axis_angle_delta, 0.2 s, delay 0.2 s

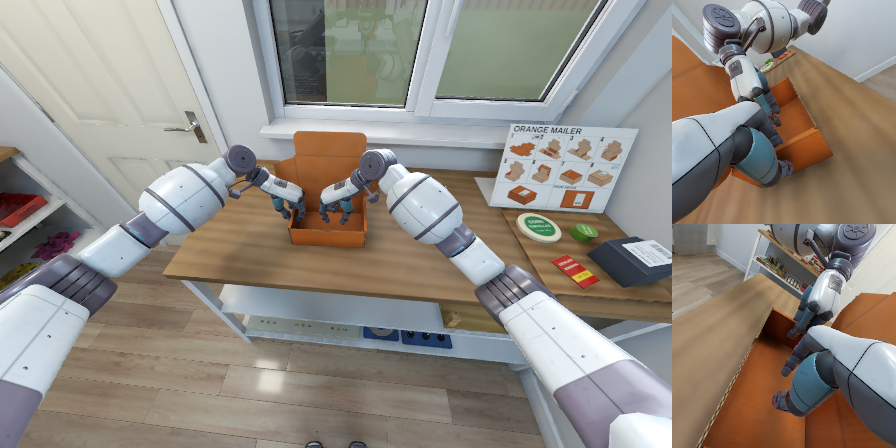R 706 4 51, 1 1 -100, 17 99 1, 17, tips 21 32 154, 23 85 156, 8 54 92. L 711 142 54, 0 -10 -100, -2 100 -10, 0, tips 22 -44 152, 25 -68 153, 9 -56 78. Base. Head 0 48. Camera 172 0 620, 67 0 -74, 0 -100 0

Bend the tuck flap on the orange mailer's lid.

right position: 0.0 -0.3 8.4; rotation: 0.12 -0.07 -0.99 14.9; gripper: 1.6; thumb: 0.0 0.1 -0.1; index: 0.0 -0.1 -0.1; middle: 0.0 0.0 0.0
left position: 0.0 -0.1 -0.9; rotation: -0.03 0.59 0.81 1.0; thumb: 0.3 -2.1 -0.8; index: 0.2 1.4 -0.6; middle: 0.0 0.0 0.1
base: 0.0 0.0 0.0
